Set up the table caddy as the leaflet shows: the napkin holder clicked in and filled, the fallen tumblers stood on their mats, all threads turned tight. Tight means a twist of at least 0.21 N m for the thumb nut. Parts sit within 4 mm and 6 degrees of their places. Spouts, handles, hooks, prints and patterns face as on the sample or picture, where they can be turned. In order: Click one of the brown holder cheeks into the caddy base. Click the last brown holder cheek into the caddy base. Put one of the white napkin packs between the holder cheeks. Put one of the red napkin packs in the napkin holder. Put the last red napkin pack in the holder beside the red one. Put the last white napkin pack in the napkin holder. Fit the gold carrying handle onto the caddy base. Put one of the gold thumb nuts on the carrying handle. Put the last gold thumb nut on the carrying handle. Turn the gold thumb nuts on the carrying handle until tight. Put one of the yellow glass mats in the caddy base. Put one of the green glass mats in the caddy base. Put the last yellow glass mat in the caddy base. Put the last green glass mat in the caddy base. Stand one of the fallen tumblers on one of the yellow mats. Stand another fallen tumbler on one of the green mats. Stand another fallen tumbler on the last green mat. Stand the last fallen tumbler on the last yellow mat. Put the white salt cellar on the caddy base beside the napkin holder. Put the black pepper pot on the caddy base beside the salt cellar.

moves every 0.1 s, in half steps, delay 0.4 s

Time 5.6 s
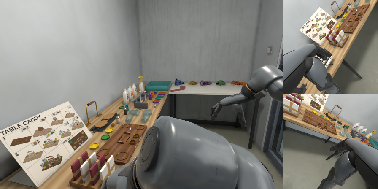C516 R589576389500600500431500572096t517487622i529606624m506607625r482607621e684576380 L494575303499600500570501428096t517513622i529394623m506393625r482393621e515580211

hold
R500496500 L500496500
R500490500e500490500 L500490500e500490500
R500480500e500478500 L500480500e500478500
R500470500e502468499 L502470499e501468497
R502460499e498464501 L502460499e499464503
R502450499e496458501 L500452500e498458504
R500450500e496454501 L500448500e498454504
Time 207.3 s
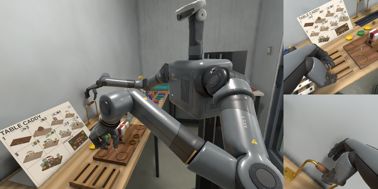C516 R387584544476597505405476519050t517514624i527580625m506581625r484580621e511561533 L467582365518596521593490465020t516472623i525435625m506434624r487460567e554569309

L544498409491506511500
L550494410489508512500
L557492413486510512500e567500510
L562492417482514510500
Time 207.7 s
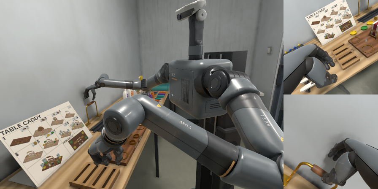C516 R384585546475597506406474523050t517514624i527580625m506581625r484580621e507562531 L473582345511598519593496462020t516472623i525435625m506434624r487460567e569567305

L558492429481514508500
L545494445483512504500
L528498466488508501500
L511500485
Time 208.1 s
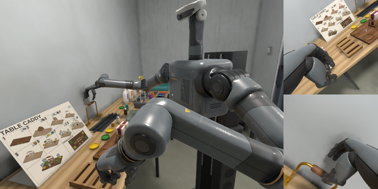C516 R384585546474596506406474523050t517514624i527580625m506581625r484580621e508562531 L484581326503599510590502456020t516472623i525435625m506434624r487460567e585566306

hold
hold
hold
R501514504499502498500 L500500500
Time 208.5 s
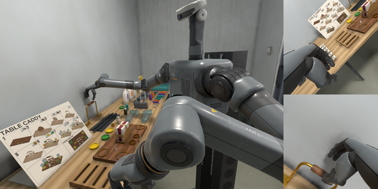C516 R384585546474596506406474523050t517514624i527580625m506581625r484580621e508562531 L492580315500600500586500449020t516472623i525435625m506434624r487460567e594566308

R500532507
R499540506
R499540503500502500500
R501538502
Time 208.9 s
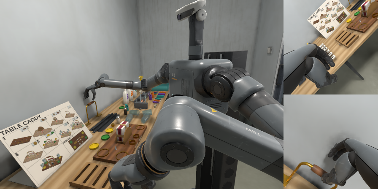C516 R384585546474596506406474523050t517514624i527580625m506581625r484580621e508562531 L492580315500600500586500449020t516472623i525435625m506434624r487460567e594566308

R502532499
R500518500
hold
R500500500
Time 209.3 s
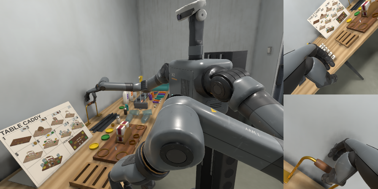C516 R384593547476597506407475525050t517514624i527580625m506581625r484580621e508564529 L492580315500600500586500449020t516472623i525435625m506434624r487460567e594566308

Rt500503500i500497500m500497500r500497500
Rt500505500i500495500m500495500r500495500
Rt500505500i500495500m500495500
Rt500504500i500495500m500495500r500495500
Rt500504500i499494500m500495500r500495500
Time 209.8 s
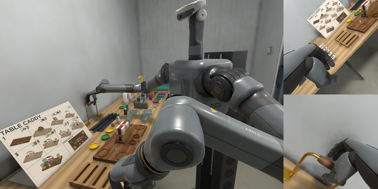C516 R384597547475597506407475525050t517514624i527580625m506581625r484580621e508566528 L492580315500600500586500449020t516472623i525435625m506434624r487460567e594566307

Rt500504500i499494500m500495500r500495500
Rt500504500i499494500m500495500r500495500
Rt500504500i499494500m500495500r500495500
Rt500504500i499494500m500495500r500495500
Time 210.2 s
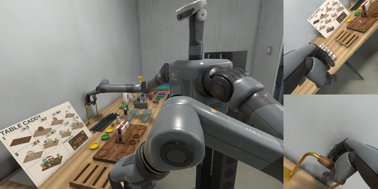C516 R384597547475597506407475525038t517519624i526574625m506574625r485574621e508566528 L492580315500600500586500449020t516472623i525435625m506434624r487460567e594566307

Rt500505500i499494500m500495500r500495500
Rt500505500i499494500m500495500r500495500
Rt500505500i499493500m500495500r500495500
Rt500499500i500498499m500495500r500495500
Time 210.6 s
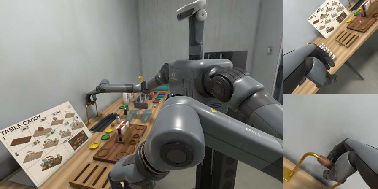C516 R384597547475597506407475525026t517524624i525566625m506568625r486568621e508566528 L492580315500600500586500449020t516472623i525435625m506434624r487460567e594566308

Rt500505499i500496499m500499500r500495500
Rt501513497i499493498m500499499r500499500
Rt502521494i499490497m500498498r500498499
Rt502522494i499489496m500496498r500496499
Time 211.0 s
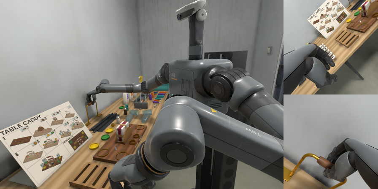C516 R384597547475597506407475525019t517527624i525561626m506562625r486562621e508566529 L492580315500600500586500449020t516472623i525435625m506434624r487460567e594566308

Rt502521494i499487496m500495498r500496499
hold
hold
R500482500i499487495
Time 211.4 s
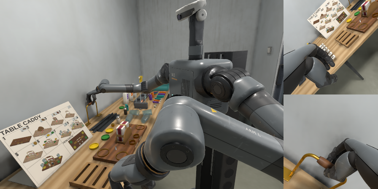C516 R384597547475597506407475525017t517528624i525561625m506562624r486562622e508566529 L492580315500600500586500449020t516472623i525435625m506434624r487460567e594566308

R502462499
R509448492500496500500
R521448478500492500500
R540448463500486500500e539484532
R554448451500480500500
R561444441500474500500
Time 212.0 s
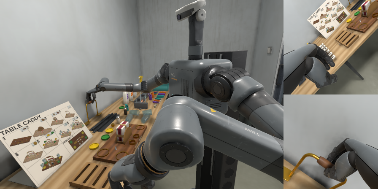C516 R384592547475597506406475525016t517528624i525560625m506561624r486561622e508565529 L492580315500600500586500449020t516472623i525435625m506434624r487460567e594566308

R563442433500472500500
R556440423500474500500
R547440417499476498500
R538442411499480498500
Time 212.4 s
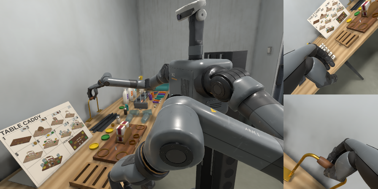C516 R393581538475597503404474513016t517528624i525560625m506561624r486561622e515562535 L492580315500600500586500449020t516472623i525435625m506434624r487460567e594566307

R530446406499484498500
R524452401500486500500
R520454399500488500500
R519458397500492500500
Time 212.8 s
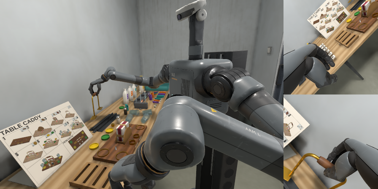C516 R404569522474597499403474496016t517528624i525560625m506561624r486561622e523559540 L492580315500600500586500449020t516472623i525435625m506434624r487460567e594566307

R518462395
R517468394499498498500t503521494i499488496m500496499r500496498
R517470394
R516474392500502500500
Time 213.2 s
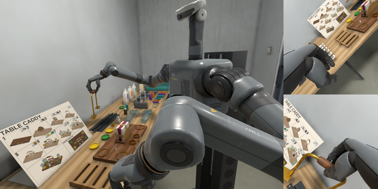C516 R409559500474597497404474487016t517528624i525560625m506561624r486561622e521557540 L492580315500600500586500449020t516472623i525435625m506434624r487460567e594566308

R517476394498504501500
R515480398498506501500
R515482405500506500500
R514486411500508500500
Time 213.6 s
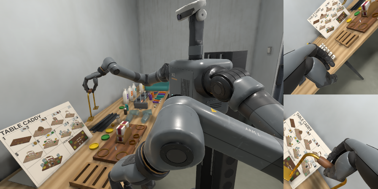C516 R413553478475597497404475486016t517528624i525560625m506561625r486560621e511553537 L492580315500600500586500449020t516472623i525435625m506434624r487460567e594566308

R513488413498510501500
R513490413498512501500
R512492414500514500500
R510496426500514500500
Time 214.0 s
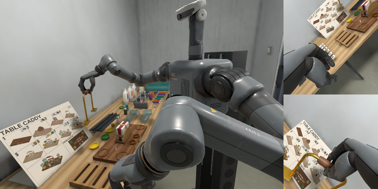C516 R415549456475597498404474491016t518528624i525561625m506561625r486560621e498551529 L492580315500600500586500449020t516472623i525435625m506434624r487460567e594566308

R508498441500512500500e464490447
R506498469
R503496493500502500500
hold
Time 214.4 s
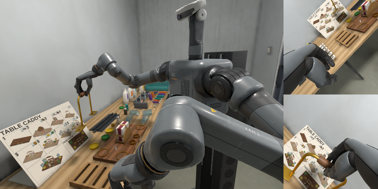C516 R418547438474597500403474500016t518528624i525561625m506561625r486560621e485551515 L492580315500600500586500449020t516472623i525435625m506434624r487460567e594566307

hold
R500500500
Rt501521494r500498499
B496500497
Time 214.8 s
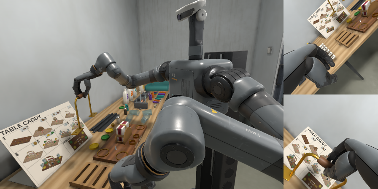C516 R418547432474597502404474504016t518528624i525561625m506561625r486560621e480550507 L492580315500600500586500449020t516472623i525435625m506434624r487460567e594566307

B486500490
B472501479
L508496504 B459501467
R513490508 B448502459
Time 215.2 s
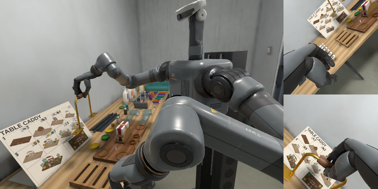C516 R418547432474597502403474504016t517528624i525561625m506561625r486561621e480550508 L492580315500600500586500449020t516472623i525435625m506434624r487460567e594566307

L508494504 B441502456
R506496501500502500500 B439503454
B442502456
R498500497500500500500 B448502461
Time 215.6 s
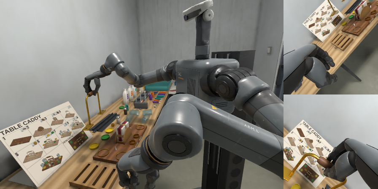C516 R431548446475597503404475511016t517528624i525561625m506561625r486561621e495550515 L497580324501600500582499443020t516472623i525435625m506434624r487460567e597566309

B457501469
R496500498 B469501478
B484500489
R492502496 L493504497
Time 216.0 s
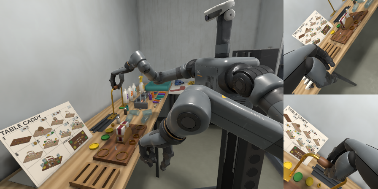C516 R462547471475597507407474525016t517528624i525561625m506561625r486561621e533550530 L509580341500600499574500433020t516472623i525435625m506434624r487460567e606566312

hold
hold
hold
hold
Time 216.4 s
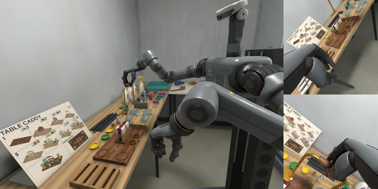C516 R476546480475597508408474530016t517528624i525561625m506561625r486561621e554550536 L516579347500600499570500429020t516472623i525435625m506434624r487460567e611566313

R499508481
R484526455
R471544430
R468550415
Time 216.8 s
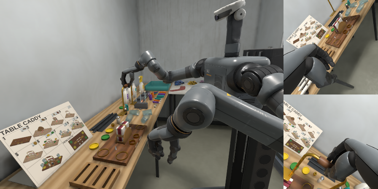C516 R474547479476597508408474530016t517528624i525561625m506561625r486561621e553550536 L515580347500600500570500429020t516472623i525435625m506434624r487460567e611566313

R472554410
R476556419499500503500
R486566451e492520471
R497576485e511526498
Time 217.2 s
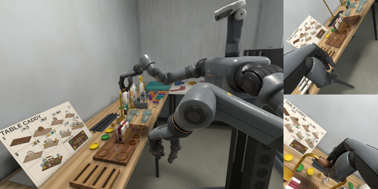C516 R470554468476597508408475530016t517528624i525561625m506561625r486561621e549551530 L515580347500600500570500429020t516472623i525435625m506434624r487460567e611566313

R501578504e518528509
R501570504e517526508
R501558502e513522505
R502546499e511516505
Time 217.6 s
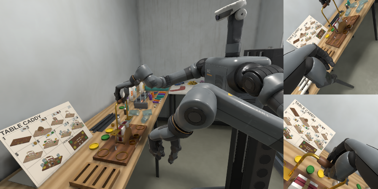C516 R466568454475596509408474530016t517528624i525561625m506561625r486561621e544555518 L515580346500600500570500429020t516472623i525435625m506434624r487460567e611566313

R502522499
hold
R501498502
hold
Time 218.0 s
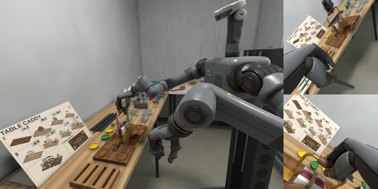C516 R466582455475596508408474530016t517528624i525561625m506561625r486561621e547561520 L515580347500600500570500429020t516472623i525435625m506434624r487460567e611566313

hold
R492502503499500496500
R486506505498498494500
R488510503
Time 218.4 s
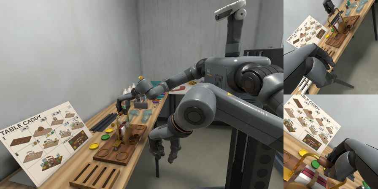C516 R466584455475596508408474530016t517528624i525561625m506561625r486561621e548562520 L515580347500600500570500429020t516472623i525435625m506434624r487460567e611566313

R496514501
R502518499
R503518501
R500518500
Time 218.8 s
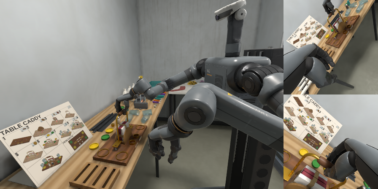C516 R464585456477597507407476529016t517528624i525561625m506561625r486561621e548562520 L515580347500600500570500429020t516472623i525435625m506434624r487460567e611566313

R500516500
R502510499
hold
hold
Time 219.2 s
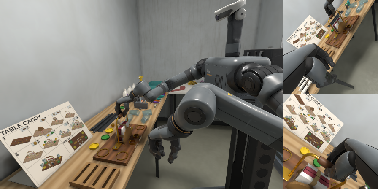C516 R464589456478597507407476529016t517528624i525561625m506561625r486561621e548563520 L515580347500600500570500429020t516472623i525435625m506434624r487460567e611566313

Rt501511497i500494498m500498499r500499500
Rt499500500i500499500m500499500r500499500
Rt500499500i500501500m500501500r500501500
Rt500499500i500502500m500502500r500502500
Rt500499500i500502500m500503500r500503500
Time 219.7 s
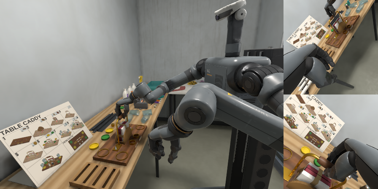C516 R464591455477597507407476529018t517527624i525561626m506562625r486561621e549564520 L515580347500600500570500429020t516472623i525435625m506434624r487460567e611566313

Rt500498500i500503500m500503500r500503500
Rt500493499i501510499m500508499r499508500
Rt500489499i501514499m500512499r499511500
Ri501512499m500512500r499511500
Rt500496500r499508500
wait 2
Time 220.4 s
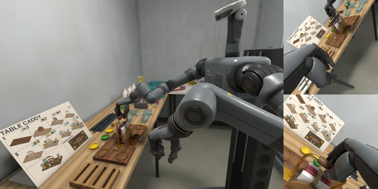C516 R464591455477597507407476529026t517523624i525566625m506566625r486566621e549564520 L515580347500600500570500429020t516472623i525435625m506434624r487460567e611566313

R500490500
R500474500
R505460507501500497500
R511456517499500491500
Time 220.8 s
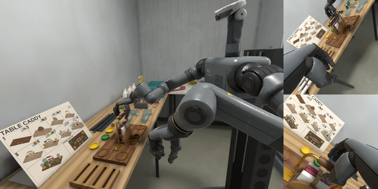C516 R464591455477597507407476529046t517515624i526578625m506578625r485578621e549564520 L515580347500600500570500429020t516472623i525435625m506434624r487460567e611566313

R519458531495498482500
R532460546494494473500e509476538
R541460559491490470500e519476550
R546458568489486469500e528478556
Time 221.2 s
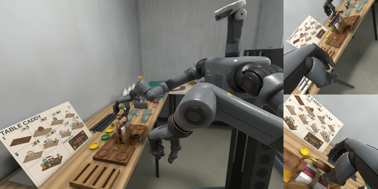C516 R464586456478597507407477529046t517515624i526578625m506578625r485578621e548563520 L515580347500600500570500429020t516472623i525435625m506434624r487460567e611566313

R553456573487482470500
R555454576485476474500
R558452577486472480500
R558452577485468486500
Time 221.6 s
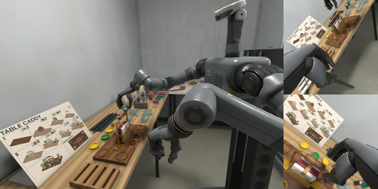C516 R471578465495600502404494526046t517515624i526578625m506578625r485578621e550558527 L515580347500600500570500429020t516472623i525435625m506434624r487460567e611566313

R556454575487466492500
R554456572491466497500
R554458568491466501500
R551460564493464505500
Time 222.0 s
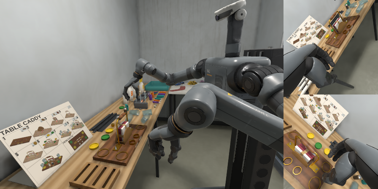C516 R483568480514599492401514509046t517515624i526578625m506578625r485578621e561555540 L515580347500600500570500429020t516472623i525435625m506434624r487460567e611566313

R549462561496464508500
R548462559500464510500
R547464558501464512500
R543466555502466513500
